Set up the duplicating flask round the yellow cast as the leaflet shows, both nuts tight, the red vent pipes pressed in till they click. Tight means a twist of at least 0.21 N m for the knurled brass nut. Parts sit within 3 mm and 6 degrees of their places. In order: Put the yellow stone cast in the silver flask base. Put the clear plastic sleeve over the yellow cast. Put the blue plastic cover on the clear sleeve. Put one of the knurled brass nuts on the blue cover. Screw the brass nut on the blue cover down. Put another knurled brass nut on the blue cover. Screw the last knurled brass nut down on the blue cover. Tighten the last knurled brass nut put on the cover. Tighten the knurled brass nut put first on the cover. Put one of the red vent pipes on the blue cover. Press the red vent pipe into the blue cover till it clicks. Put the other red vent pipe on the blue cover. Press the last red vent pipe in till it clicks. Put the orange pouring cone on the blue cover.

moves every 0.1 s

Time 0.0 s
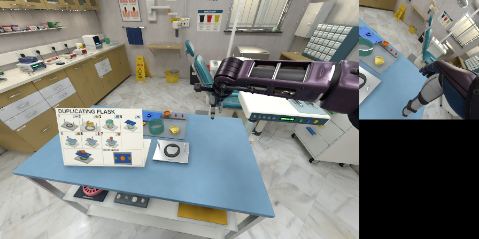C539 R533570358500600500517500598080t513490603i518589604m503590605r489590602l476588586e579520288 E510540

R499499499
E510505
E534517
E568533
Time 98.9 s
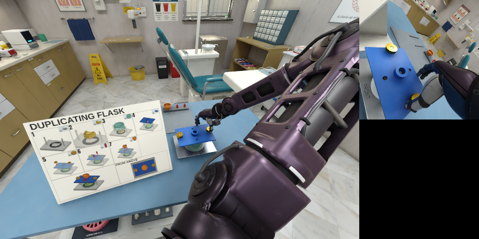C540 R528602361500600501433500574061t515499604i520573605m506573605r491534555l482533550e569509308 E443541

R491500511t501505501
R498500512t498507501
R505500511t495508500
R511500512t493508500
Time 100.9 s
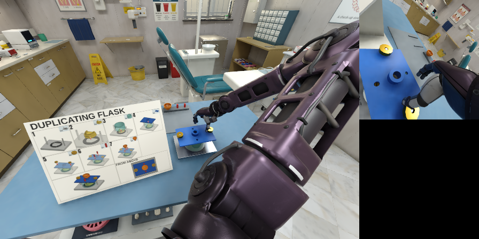C540 R526602364500600500433500574059t521501604i520573605m506573605r491534555l482533550e571513309 E443541

R513500511t490507501
R513501505t486503501
R513502496t485496501
R511501489t487491500
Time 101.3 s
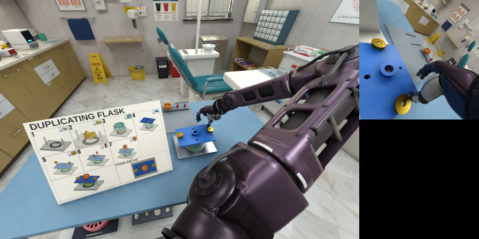C541 R531602367500600500433499575042t515518604i520573605m506573605r491534555l482533550e576518306 E443541

R508501486t491487500
R501501486t497484500
R494500487t502486500
R488500488t505490500
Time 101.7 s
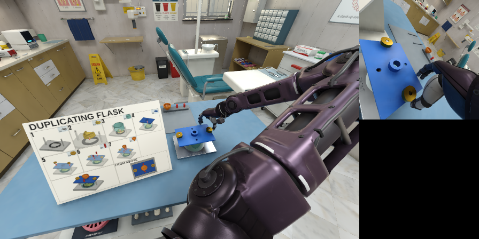C540 R532603363500600501433499574056t503504604i520573605m506573605r491534555l482533550e576516304 E443541

R486500490t508495500
R486500497t509500501
R487500504t508503501
R489500509t505505500
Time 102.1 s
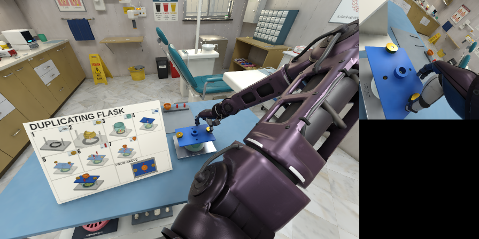C540 R528603361500600500433500574063t511497604i520573605m506573605r491534555l482533550e569509308 E443541

R491500511t503507500
R498500512t499509500
R504500512t496508500
R511500512t493507500
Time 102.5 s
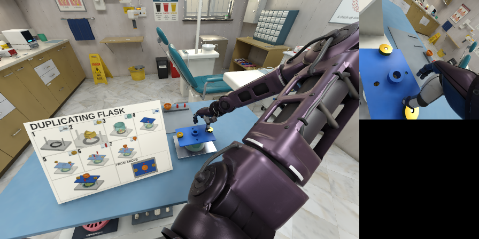C540 R527603365500600500433500575057t523503604i520573605m506573605r491534555l482533550e571513309 E443541

R513500511
R514501504t485502501
R513501495t485495501
R513501489t488491500
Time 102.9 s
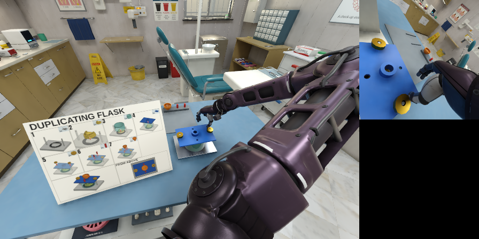C541 R531602367500600501433499575043t513517604i520573605m506573605r491534555l482533550e577518306 E443541

R512501487t492487500
R508501490t498486500
Rt501492500
Rt506499500
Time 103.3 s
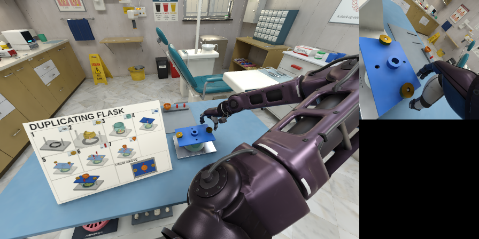C540 R534603364500600501433499574057t506503604i520573605m506573605r491534555l482533550e579519302 E443541

Rt506502501
hold
Rt502502500
hold
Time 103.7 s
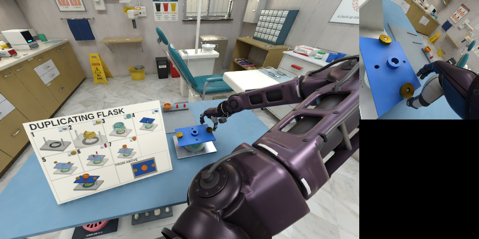C540 R534603364500600501433500574055t512505605i520573605m506573605r491534555l482533550e579519302 E443541

hold
Rt501500500
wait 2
R492500495
R487500491499499500500t501501500
R484500489
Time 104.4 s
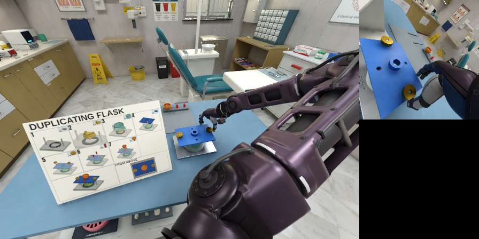C540 R532603362500600500433500574057t509503604i520573605m506573605r491534555l482533550e577517303 E443541

R484499491t505503501
R484499496t507506501
R485499504t507508501
R487500509t505510501
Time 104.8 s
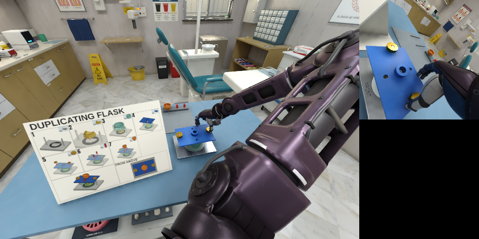C540 R528603361500600499432500574061t515499604i520573605m506573605r491534555l482533550e572512307 E443541

R490501511t501511501
R498500512t498511500
R505500512t496507500
R511500511501500500500t494504500
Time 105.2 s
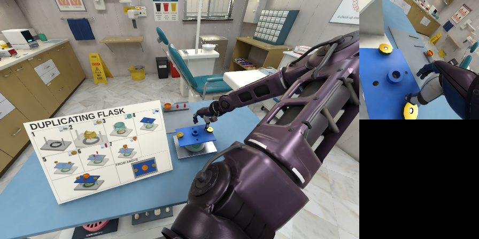C540 R527603365500600499433500574049t520511605i520573605m506573605r491534555l482533550e573515309 E443541

R513500509t492500500
R512501502t491496500
R511501495t492492500
R511500490t495491500
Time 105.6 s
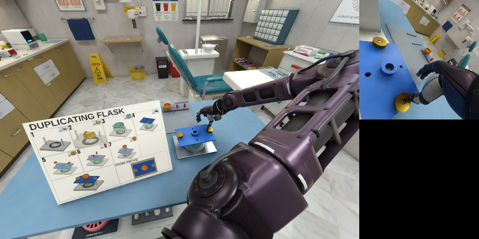C540 R530603367500600500433500574044t512516604i520573605m506573605r491534555l482533550e577520306 E443541

R511500488t498488500
R508500491t501487499
Rt503492499
Rt504499500
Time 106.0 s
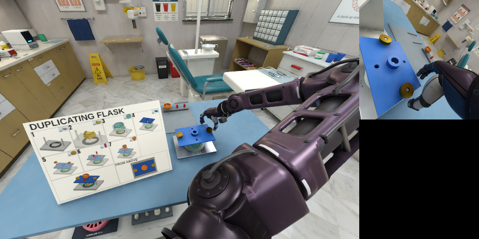C540 R534603364500600500432500574057t509503604i520573605m506573605r491534555l482533550e580521302 E443541

R498500500t503502501
hold
hold
hold
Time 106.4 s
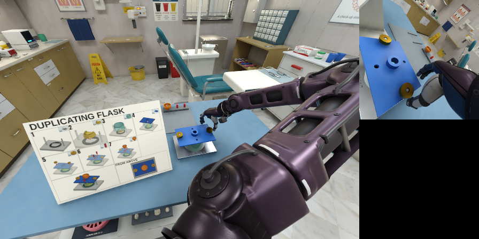C540 R534603364500600500432500574055t512505605i520573605m506573605r491534555l482533550e580521302 E443541

hold
hold
R492500495
R486500490
R483500486
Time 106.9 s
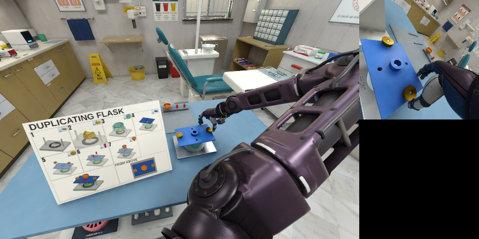C540 R532603362500600500432500574058t507502604i520573605m506573605r491534555l482533550e577518303 E443541

R483500486t506503500
R484500495t508506501
R486500506t507507500
R487500511t503506500
